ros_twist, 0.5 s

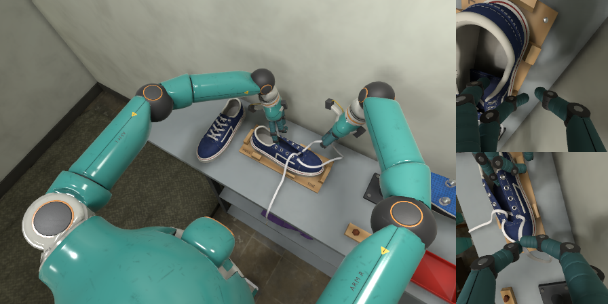R 591 -114 924, -10 23 -97, 96 -24 -15, 14, tips 0 -17 146, 12 -8 134, -12 37 146. L 610 45 863, 13 -28 -95, 93 37 2, 37, tips 0 12 145, 12 -71 147, -12 -12 146. Base. Camera 144 -131 1693, 31 31 -90, 54 -84 -10

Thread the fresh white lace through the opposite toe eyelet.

right_twist: {linear: {x: -0.009, y: -0.011, z: -0.003}, angular: {x: 0.03, y: 0.11, z: -0.06}}
right_gripper: {position: 0.013}
right_thumb: {thumb_x: 0.000, thumb_y: 0.000, thumb_z: 0.000}
right_index: {index_x: 0.000, index_y: 0.000, index_z: 0.000}
right_middle: {middle_x: 0.000, middle_y: 0.000, middle_z: 0.000}
left_twist: {linear: {x: 0.000, y: 0.000, z: 0.000}, angular: {x: 0.00, y: 0.00, z: 0.00}}
left_gripper: {position: 0.038}
left_thumb: {thumb_x: 0.000, thumb_y: 0.000, thumb_z: 0.000}
left_index: {index_x: 0.000, index_y: -0.007, index_z: -0.002}
left_middle: {middle_x: 0.000, middle_y: 0.000, middle_z: 0.000}
cmd_vel: {linear: {x: 0.000, y: 0.000}, angular: {z: 0.000}}
